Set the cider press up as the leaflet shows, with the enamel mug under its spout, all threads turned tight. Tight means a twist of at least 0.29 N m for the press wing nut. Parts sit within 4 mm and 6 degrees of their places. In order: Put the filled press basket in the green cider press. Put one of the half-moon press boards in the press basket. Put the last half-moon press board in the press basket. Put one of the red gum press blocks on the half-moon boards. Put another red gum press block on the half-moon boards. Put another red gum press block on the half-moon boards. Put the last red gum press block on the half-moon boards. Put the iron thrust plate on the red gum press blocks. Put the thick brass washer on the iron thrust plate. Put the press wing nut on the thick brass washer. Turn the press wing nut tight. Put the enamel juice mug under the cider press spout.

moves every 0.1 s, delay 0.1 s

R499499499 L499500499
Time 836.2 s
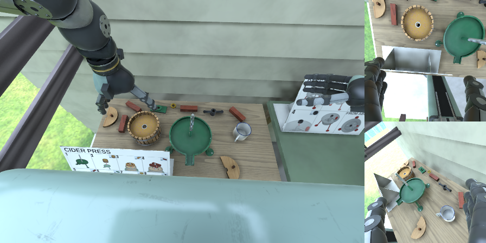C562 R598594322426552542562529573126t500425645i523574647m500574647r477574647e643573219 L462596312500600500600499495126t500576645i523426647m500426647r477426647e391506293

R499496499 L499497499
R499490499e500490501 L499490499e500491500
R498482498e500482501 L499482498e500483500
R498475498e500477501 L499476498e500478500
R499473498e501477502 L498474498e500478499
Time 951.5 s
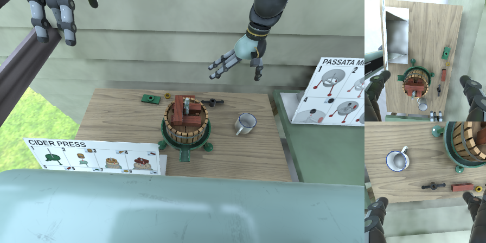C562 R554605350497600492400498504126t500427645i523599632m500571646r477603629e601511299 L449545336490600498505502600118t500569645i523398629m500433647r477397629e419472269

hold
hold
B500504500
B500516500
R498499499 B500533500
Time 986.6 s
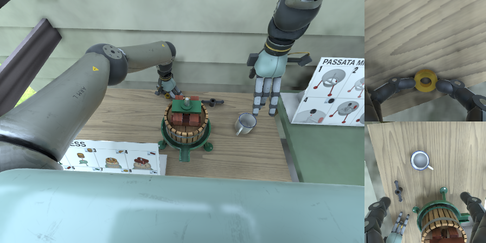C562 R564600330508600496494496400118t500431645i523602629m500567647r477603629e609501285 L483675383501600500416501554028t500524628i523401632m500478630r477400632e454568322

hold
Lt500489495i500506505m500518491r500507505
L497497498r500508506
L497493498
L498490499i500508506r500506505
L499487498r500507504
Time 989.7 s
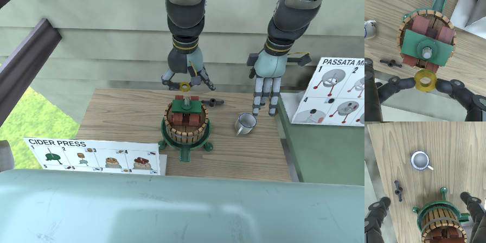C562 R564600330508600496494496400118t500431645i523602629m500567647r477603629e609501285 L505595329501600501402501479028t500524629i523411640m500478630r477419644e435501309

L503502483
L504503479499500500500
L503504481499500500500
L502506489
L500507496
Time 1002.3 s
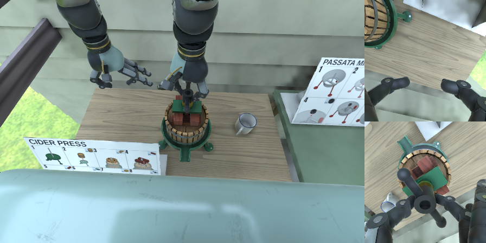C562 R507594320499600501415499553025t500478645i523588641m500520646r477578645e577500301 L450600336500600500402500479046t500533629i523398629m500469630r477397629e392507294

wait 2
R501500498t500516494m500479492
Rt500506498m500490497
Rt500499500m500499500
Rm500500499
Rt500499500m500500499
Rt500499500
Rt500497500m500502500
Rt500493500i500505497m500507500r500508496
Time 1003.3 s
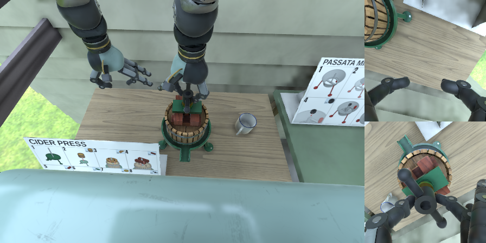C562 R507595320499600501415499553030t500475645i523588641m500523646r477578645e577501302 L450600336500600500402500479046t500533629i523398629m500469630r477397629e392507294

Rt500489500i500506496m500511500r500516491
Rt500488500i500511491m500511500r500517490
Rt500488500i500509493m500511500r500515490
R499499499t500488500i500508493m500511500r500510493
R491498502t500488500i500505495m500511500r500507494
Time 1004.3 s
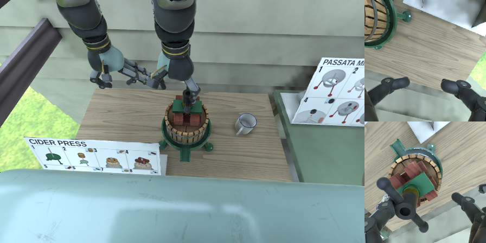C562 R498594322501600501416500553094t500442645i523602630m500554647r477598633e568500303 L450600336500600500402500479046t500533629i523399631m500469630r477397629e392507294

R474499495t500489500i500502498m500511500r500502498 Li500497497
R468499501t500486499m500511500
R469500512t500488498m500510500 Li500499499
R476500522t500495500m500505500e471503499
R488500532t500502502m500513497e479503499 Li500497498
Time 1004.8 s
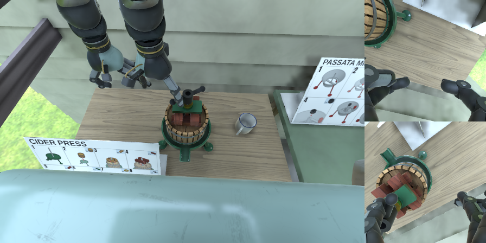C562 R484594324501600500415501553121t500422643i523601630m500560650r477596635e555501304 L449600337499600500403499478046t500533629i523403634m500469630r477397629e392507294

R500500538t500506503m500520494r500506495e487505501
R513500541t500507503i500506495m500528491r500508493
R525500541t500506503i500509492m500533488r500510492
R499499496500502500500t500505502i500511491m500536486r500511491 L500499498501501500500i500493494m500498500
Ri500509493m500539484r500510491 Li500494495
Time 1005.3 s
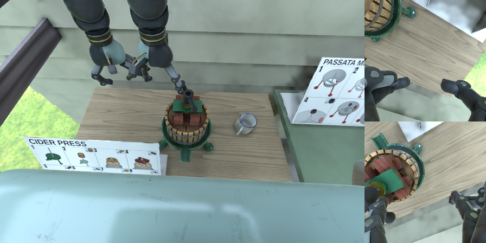C562 R485594333499600502409498542110t500427646i523597634m500555653r477595636e553501303 L450600340499600494406497465046t500533629i523400632m500469630r477397629e395507297

Rt500499500i500508493m500535484 Li500494494
Rt500497499i500500499m500516491r500512489 Li500497497
Ri500499501r500512489 Lm500496501
Rt500498499m500513493r500513488 L505501496
Rm500513493r500513487 L498505494m500495501
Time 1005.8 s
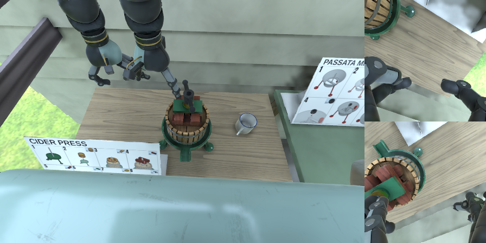C562 R483595329500600500411499546126t500427646i523603629m500576646r477595636e552502304 L447600340500600496406499465043t500533629i523399631m500472630r477397629e393508296

Ri500500499m500512493r500513486 L489510493i500497497m500494501
R499497503m500510494r500513486 L480514493i500497496
Rm500508495r500513486 L472515498i500498497
Ri500502498m500506496r500512486 L466513507i500500499e490507495
Ri500502498m500503498r500504495 L464509515i500501500m500501500e493505496
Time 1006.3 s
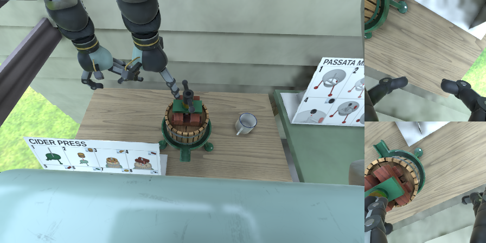C562 R482595329500600499411501545126t500426645i523599632m500581643r477605627e550502304 L439605340501600497406500467049t500533629i523393624m500466631r477397629e387512293

Rm500492504r500499501 L465503521i500501500m500503499e496504498
Rm500490506r500497503 L469502519500501501500i500501501
Ri500502498m500490505r500498502 L477501514
L486500508m500501500
Ri500505495r500501499 Li500497497
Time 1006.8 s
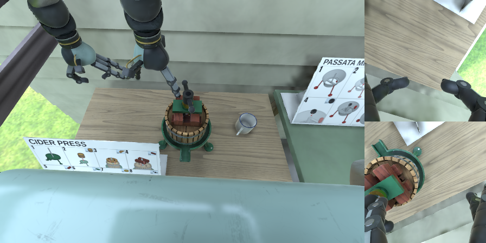C562 R482594330499600500412499547126t500426645i523597634m500575646r477603629e552502304 L421608350500600497405499470047t500533629i523399631m500469630r477397629e384515291

Rr500501499
Ri500506495
L501499499
R500500502500499500500i500503497
R499500508500498499500i500502498
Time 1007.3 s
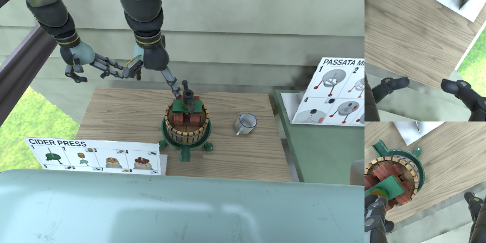C562 R482594330499600500412499547126t500425645i523601630m500573646r477602630e552502304 L420608351500600497405499470046t500533629i523399631m500469630r477397629e384515291

R504500514500498499500
R516499518e503498499
R528499515
R534499505
R534500493t500498499
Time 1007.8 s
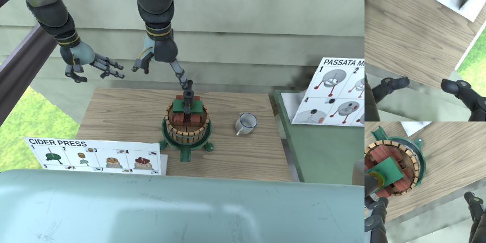C562 R488595338500600500411500545126t500427646i523602629m500573646r477602630e554501303 L421608351500600497405499470046t500533629i523399631m500469630r477397629e385515291

R530500481
R520500472
R509500466t500497498
R496500466t500497498e500496497
R484500470
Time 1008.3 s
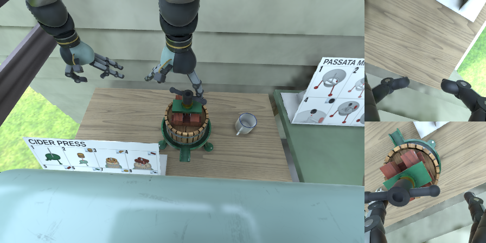C562 R500595326500600500411499545126t500426645i523602629m500573646r477602630e568500303 L420608351500600497405499470046t500533629i523399631m500469630r477397629e384515291

R475499478t500498499 L500499499
R469500489t500499500
R468500502
R472500513t500501501
R479500523t500503502
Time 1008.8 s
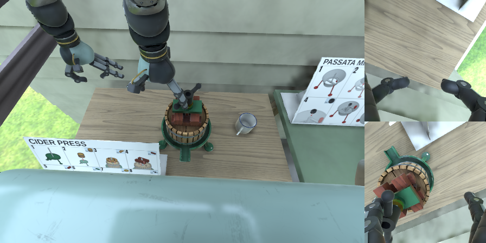C562 R485595321500600500411500545126t500421643i523602629m500573646r477602630e557500303 L420608351500600497405499470046t500533629i523399631m500469630r477397629e384515291

R490500530t500504502
R502500532t500505502e490502500
R515500529t500505502
R525499522
R532499511
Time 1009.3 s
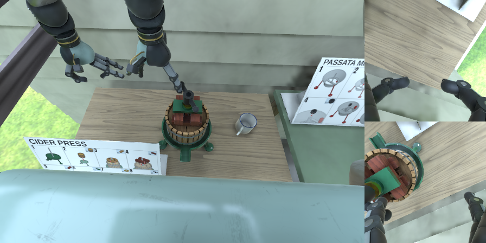C562 R485596336500600500411500545126t500426645i523602629m500573646r477602630e550501303 L420608351500600497405499470046t500533629i523399631m500469630r477397629e385515291

R534499500
R532500488
R525500476t500498499
R515500468t500497499e518495495
R503500466t500496498
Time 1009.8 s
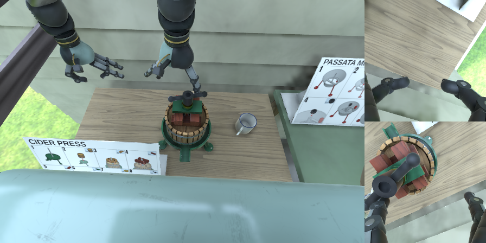C562 R499596331499600500411499545126t500429646i523602629m500573646r477602630e565500303 L420608351500600497405499470046t500533629i523399631m500469630r477397629e384515291

R491499467t500496498
R480499473
R471500482t500498499
R467500495t500499500
R469500508
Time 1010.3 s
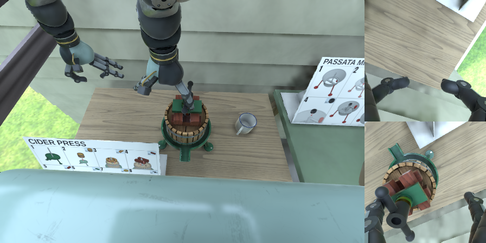C562 R490596319500600500410500544126t500423644i523602629m500573646r477602630e562499303 L420608351500600497405499470046t500533629i523399631m500469630r477397629e384515291

R475500518t500501501e470503500
R485500527t500503501
R496500531t500504502
R509500531t500504502
R520500526t500504502
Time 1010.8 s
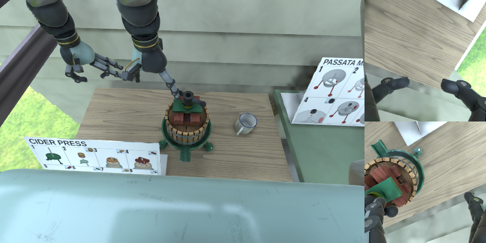C562 R481597332500600499411500545126t500423644i523602629m500573646r477602630e549501303 L420608351500600497405499470046t500533629i523399631m500469630r477397629e385515291

R529500518
R533499506
R534499493e527494498
R529499482t500499499
R521500473t500497498
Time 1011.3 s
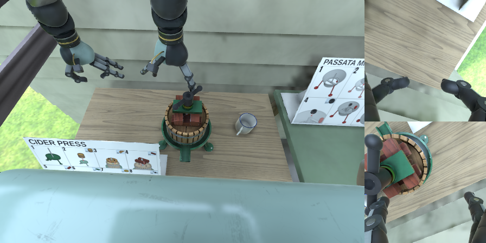C562 R496597336500600500411500545126t500428647i523602629m500573646r477602630e560501303 L420608351500600497405499470046t500533629i523399631m500469630r477397629e384515291

R510500467
R497500465t500495498
R485500470
R475500478t500497499e477499500
R469500488e470500500
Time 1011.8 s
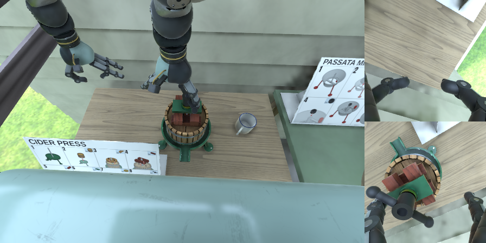C562 R495597320500600500410500545126t500424644i523602629m500573646r477602630e566499303 L420608351500600497405499470046t500533629i523399631m500469630r477397629e384515291

R468500501
R471500513
R479500523t500502501
R490500529t500503501
R502500532
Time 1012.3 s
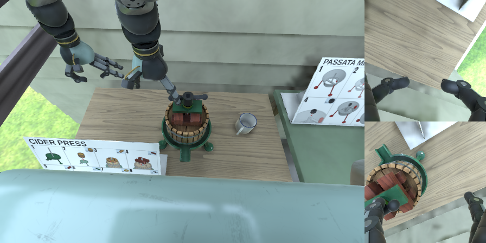C562 R481597326500600500411500545126t500422644i523602629m500573646r477602630e551501303 L420608351500600497405499470046t500533629i523399631m500469630r477397629e384515291

R514499530t500504501
R525499523t500503501e511499501
R532500513e520496500
R535499500
R532499487t500499500
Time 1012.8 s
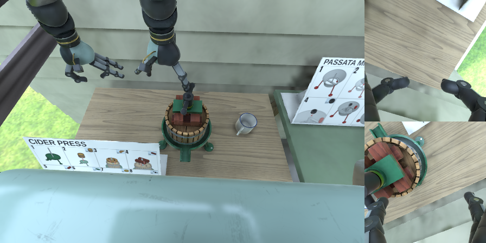C562 R491598338500600500411500545126t500428645i523602629m500573646r477602630e555501303 L420608351500600497405499470046t500533629i523399631m500469630r477397629e385515291

R525500476t500498500
R515500470
R503500466t500497499
R494500469t500497499e498497498
R489500476
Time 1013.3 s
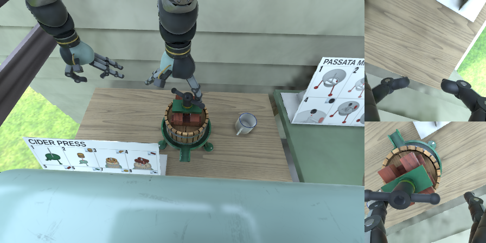C562 R499598325500600500411500545126t500426646i523602629m500573646r477602630e567499302 L420608351500600497405499470046t500533629i523399631m500469630r477397629e384515291

R489499486t500498499
R495500493
hold
hold
hold
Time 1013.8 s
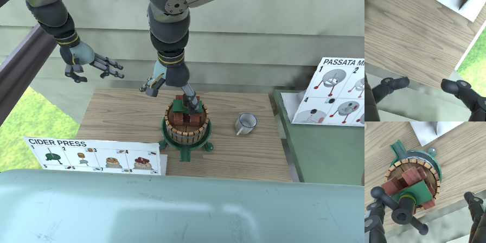C562 R496598320500600500411500545126t500424644i523602629m500573646r477602630e565499302 L420608351500600497405499470046t500533629i523399631m500469630r477397629e384515291

R496499496t500501500
R490499494
R487499495t500502501
R488499497
R488499499
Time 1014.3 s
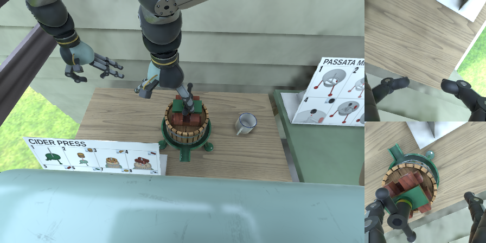C562 R491598318500600500411500545126t500423644i523602629m500573646r477602630e562499302 L420608351500600497405499470046t500533629i523399631m500469630r477397629e384515291

R489500500
R492500499t500504502
Rt500506503
Rt500508503
R499499499t500510504
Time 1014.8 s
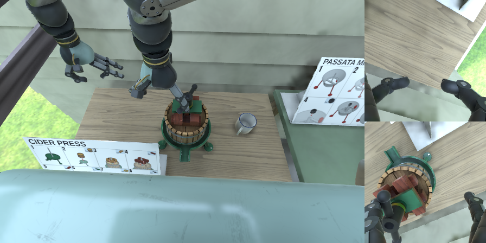C562 R488598319500600500410500544126t500420643i523602629m500573646r477602630e557499303 L420608351500600497405499470046t500533629i523399631m500469630r477397629e384515291

R498499499t500511504
R494499501t500511504
R490499503t500511504
R491499503t500511505
Rt500513505
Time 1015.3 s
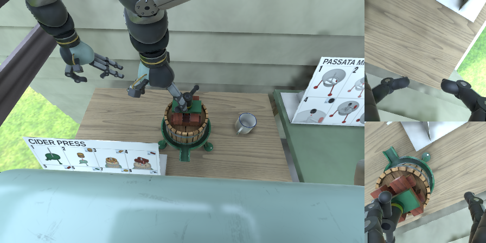C562 R486598319500600500410500545126t500420642i523602629m500573646r477602630e555500303 L420608351500600497405499470046t500533629i523399631m500469630r477397629e384515291

Rt500516506
Rt500518507
R498499500t500519507
R504498498t500519507
R511497496t500520507e511496498
R514493497
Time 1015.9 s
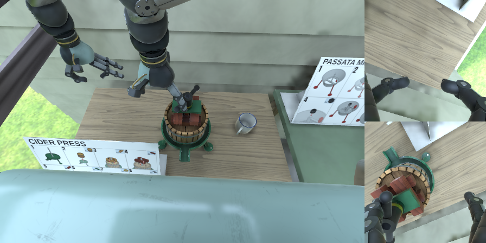C562 R487598319500600500411500545126t500423644i523602629m500573646r477602630e556500303 L420608351500600497405499470046t500533629i523399631m500469630r477397629e384515291

R514488499
R511478500t500507502
R507471499t500502501
R504474498t500491497
R502481498t500488496
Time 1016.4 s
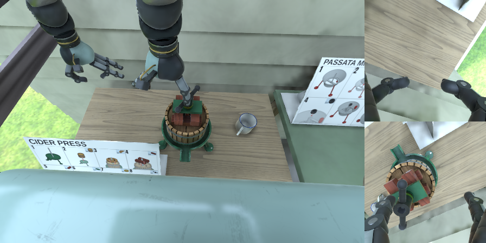C562 R492589318500600500411500545117t500438649i523602629m500573646r477602630e563495299 L420608351500600497405499470046t500533629i523399631m500469630r477397629e384515291

R501489499t500489496
hold
hold
Rt500498499
hold
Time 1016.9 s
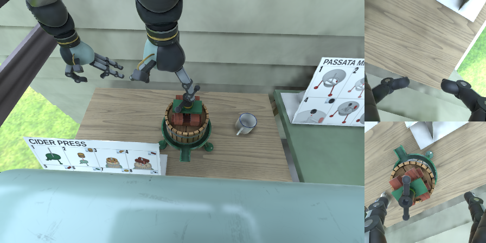C562 R493584318500600500411500545126t500427645i523602629m500573646r477602630e564492297 L420608351500600497405499470046t500533629i523399631m500469630r477397629e384515291

hold
R502500498
hold
hold
hold
R502499502499497500500t500504500m500496500r500501499
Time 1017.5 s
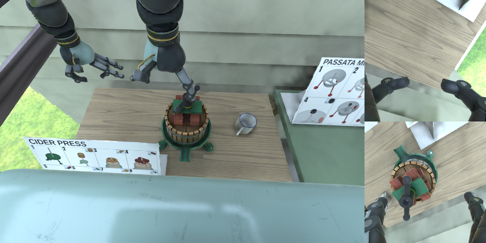C562 R493585318500600500411500545126t500426645i523602629m500573646r477602630e564493297 L420608351500600497405499470046t500533629i523399631m500469630r477397629e384515291

R504499505499493500500t500507500m500492500 L500498499
R507499509498488499500t500510500m500490500e498497497 L500498500
R509499511498485499500t500506500m500499500e497496497
R510499513497484500500t500506502i500498502m500490503r500500499e497498499 L500499499
R510500514497483500500t500497500i500501500m500498500r500502498 L500498500
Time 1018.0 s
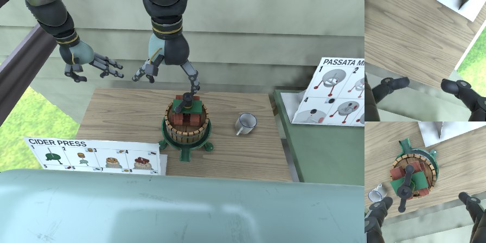C562 R496585323501600496404502527113t500435645i523602629m500565647r477601631e564492297 L420608351500600497405499470046t500533629i523399631m500469630r477397629e384515291

R510500515497482499500t500500499m500497499r500502498 L500498500
R510499515497482499500t500502499m500500499 L500498500
R510499514497482499500t500504499m500499499 L499498499
R510499514497482500500t500507501i500499500m500489501r500502498 L499498499
R510499514497481500500t500515502i500497503m500475501r500499501 L500498500
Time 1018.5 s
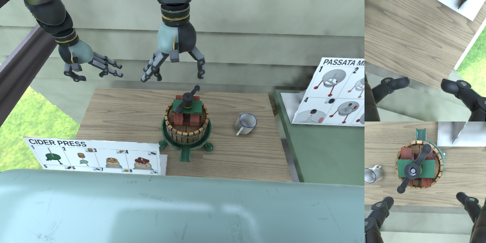C562 R501585331504599490400504493105t500437645i523602630m500560647r477600632e561491296 L419607352500600497405499470046t500533629i523399631m500469630r477397629e384515291

R510500514497481499500t500499500i500502498m500501500r500503497 L500498500
R510500514497482499500t500497499m500510499 L499498500
R510499514498482499500 L499498500
R511499514498482499500e480498495 L499497500
R511500513497482499500 L499497501
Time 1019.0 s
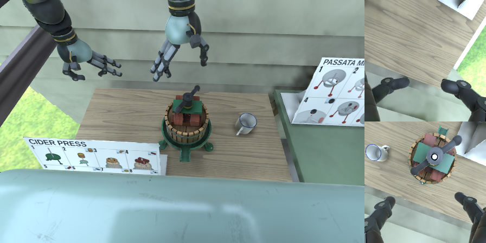C562 R506585340509599487409503458102t500439645i523603629m500559647r477599633e554490294 L418607352500600497405499470046t500533629i523399631m500469630r477397629e384514291

R512499513497482498500 L499497501
R512499513498482498500e484506502 L499498500
R513500512498481498500e487509506 L499498500
R513500511498482498500e488510506 L499497501
R513500511498482498500e487510505 L499497501
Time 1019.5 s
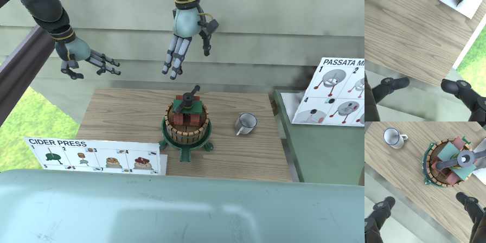C562 R512585348517597486429502430103t500439645i523603629m500560647r477599633e545491294 L417606353500600497405499470046t500533629i523399631m500469630r477397629e385514291

R513500510498482497500e487510505 L499497501
R513499510499482497500e488507503 L498497501
R514500510499482497500e490506502 L498497501
R514500509499482497500e492506502 L498497500
R515500509499481497500e494506503 L498497501
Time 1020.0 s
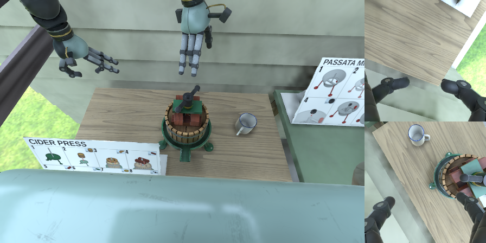C562 R519585354526596489457502410103t500439645i523603629m500560647r477599633e541494295 L416605355500600497405499470046t500533629i523399631m500469630r477397629e385514291

R515499508499482496500e496504501 L498497501
R515500508500482496500e498502501 L498497501
R515500508500482497500e501502502 L498497501
R515500508500482497500e503501501 L498496501
R514502507500482497500e506501503 L498496501
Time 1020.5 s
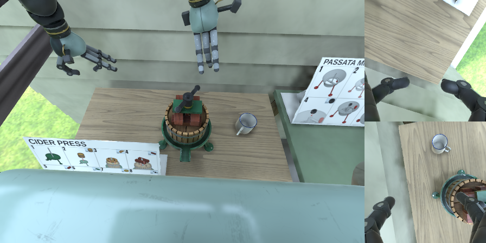C562 R527585360534594498490502400103t500439645i523603629m500560647r477599633e541494296 L414604356500600498405499470046t500533629i523399631m500469630r477397629e385513291

R514504505500482496500e508500503 L498497501
R513506504500482496500e510500503 L498497501
R511507502501482497500e514501504 L499497501
R510509501501482497500e515500503 L499497501
R510510500501481497500e516501504 L499497501
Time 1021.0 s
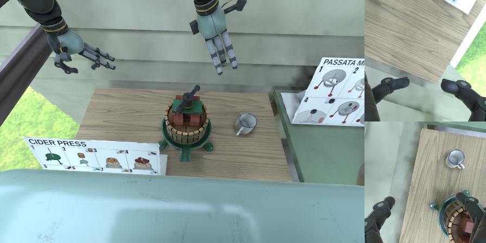C562 R533588363538592511525501403103t500439645i523603629m500560647r477599633e547493297 L413603357500600497405499470046t500533629i523399631m500469630r477397629e386513291

R509512498501482497500e518502505 L498497501
R509514497502482497500e518502504 L498497500
R508515497502482497500e521505505 L498497500
R508515496502482498500e521506506 L499498500
R508516496503482498500e520505505 L499498501
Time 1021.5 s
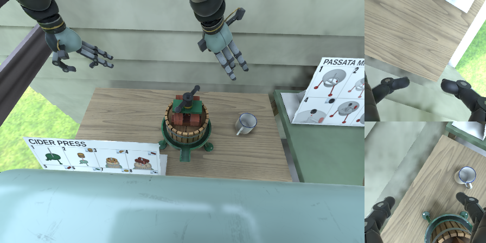C562 R538595363537589526557501418103t500439645i523603629m500560647r477599633e558494298 L411602358500600498405499470046t500533629i523399631m500469630r477397629e386513291

R507516496503482498500e523508506 L499497501
R508516495503482498500e522509506 L499497500
R508516495503482498500e524511506 L499498500
R508516495503482498500e530517508 L499498500
R508516496503482499500e536523509 L500498500
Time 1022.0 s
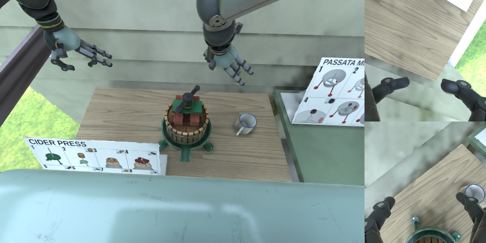C562 R541605361529586542582501442103t500439645i523603629m500560647r477599633e570497301 L410601359500600498405499470046t500533629i523399631m500469630r477397629e386512292

R509516497503482499500e539526507 L500497500
R509516497504482499500e537522503 L500498500
R509516496504482499500e534520500 L500498500
R508516496504482499500e537525499 L499498499
R508516496504482500500e541529496 L499498499
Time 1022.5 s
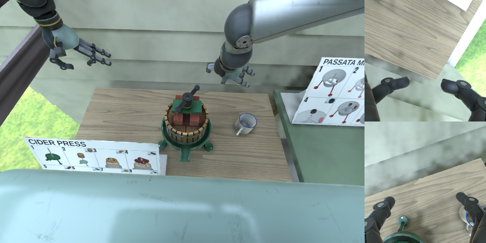C562 R545614360514583555596501474103t500439645i523603629m500560647r477599633e590508303 L409600360500600498405499470046t500533629i523399631m500469630r477397629e386512292

R509516497504482500500e543531491 L500498500
R510516497504482499500e544533487
R509516497503482499500e545536483 L500498499
R508514497503483500500e539532481
R508513497503484500500e533528480 L499499499
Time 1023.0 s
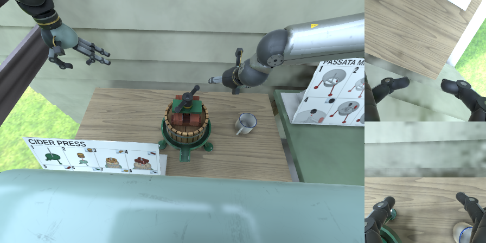C562 R548623359495579561600501507103t500439645i523603629m500560647r477599633e612525297 L408600360500600498405499470046t500533629i523399631m500469630r477397629e386512292

R506510497503488500500e526526483 L499499500
R504507498502492500500e517519488
R502503499501496500500e508510494
L500499499
hold
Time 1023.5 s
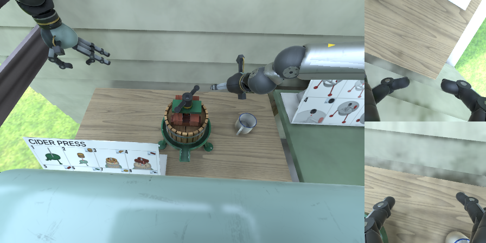C562 R550627359485577562597500523103t500439645i523603629m500560647r477599633e624536289 L408600360499600498405499470046t500533629i523399631m500469630r477397629e386512292

hold
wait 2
R500499499
R499499499
hold
hold
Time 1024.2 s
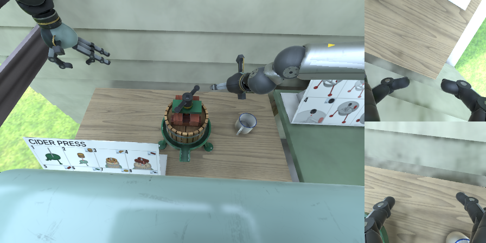C562 R550627359485577562597500523103t500439645i523603629m500560647r477599633e625536289 L408600360499600498405499470046t500533629i523399631m500469630r477397629e386512292

hold
B497499500
B489494500
B477488500
B465483500
B456478499
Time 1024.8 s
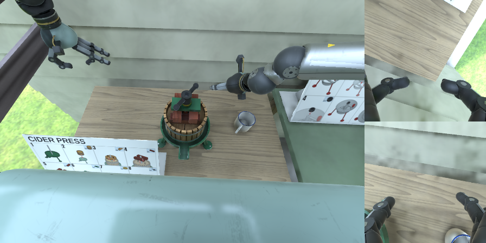C562 R550628357485578561597500523103t500439645i523603629m500560647r477599633e626536287 L408601359500600497405499470046t500533629i523399631m500469630r477397629e387512290

B449474499
B446473499
B445473499
B446473500
B451475500
